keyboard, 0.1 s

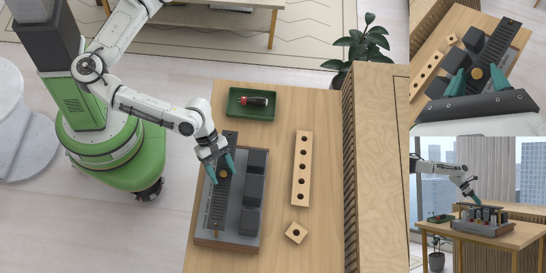R 16 1232 551, 34 76 -55, -85 0 -52, 56. Base. Camera 1427, -3 87 49, 100 3 0

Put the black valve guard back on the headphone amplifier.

> a3 r11 w6
